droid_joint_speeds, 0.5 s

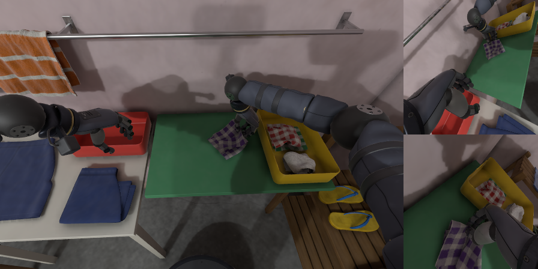R joints 77 20 -92 68 64 -93 131, 617 -151 862, -4 26 -96, 15 -95 -27, 0, tips 16 44 122, 21 58 125, 4 58 124, -12 53 122, -27 55 109. L joints 112 79 -116 132 75 -44 22, 438 228 1013, 7 -5 -100, -79 60 -8, 43, tips 15 -18 124, 21 -76 125, 4 -76 125, -13 -76 122, -28 -79 109. Torso joints 711. Base. Head 0 50. Camera 127 0 1418, 64 0 -77, 0 -100 0

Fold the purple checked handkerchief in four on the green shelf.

[0.07, 0.12, 0.03, 0.01, 0.10, -0.11, 0.16, 1.00, 0.000, 0.000, 0.000, 0.000, 0.000, 0.000, 0.000, 0.000, 0.000, 0.000, 0.000, 0.000, 0.000, 0.000, 0.000, 0.00, 0.00, 0.00, 0.00, 0.00, 0.00, 0.00, 0.55, 0.000, 0.000, 0.000, 0.000, 0.000, 0.000, 0.000, 0.000, 0.000, 0.000, 0.000, 0.000, 0.000, 0.000, 0.000, 0.001, 0.000, 0.000, 0.000, 0.00, 0.00]
